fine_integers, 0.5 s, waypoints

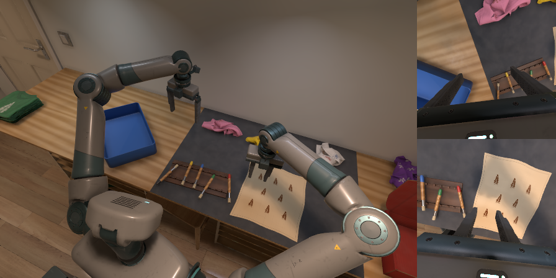R 544 -175 1051, 6 1 -100, 26 -96 0, 50. L 619 241 1127, 0 0 -100, 0 -100 0, 128. Base. Camera -1 -242 1820, 59 33 -74, 52 -85 3
54418,-17537,105145,-31069,-4160,-995,5001,61918,24118,112728,-31407,-7,42,12800,0,0,0

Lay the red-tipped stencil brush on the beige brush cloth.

50760,-9389,98944,-30373,-6870,-1611,4500,61946,24135,112725,-31411,-5,22,12800,0,-1,0
